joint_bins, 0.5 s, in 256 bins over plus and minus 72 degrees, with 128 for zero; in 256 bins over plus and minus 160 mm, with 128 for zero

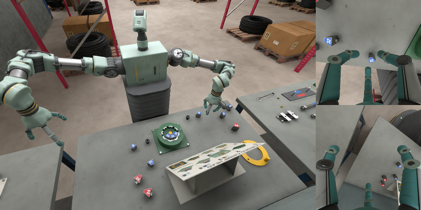R joints -15 112 21 95 -106 114 64, 385 -520 1153, 0 0 -100, 0 100 0, 142, tips 0 -82 147, 71 41 147, -71 41 147. L joints 54 69 -47 127 -143 131 -46, 365 351 984, 0 0 -100, 62 -78 0, 50, tips 0 33 147, 29 -17 147, -28 -17 147. Torso joints 403. Base. Camera 860 -167 1702, -65 20 -73, 30 95 0

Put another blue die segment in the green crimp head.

128 128 128 128 128 128 128 255 128 128 128 128 128 128 128 128 128 108 127 141 141 121 130 207 90 128 128 128 128 128 128 128 128 128 127 128 128 128
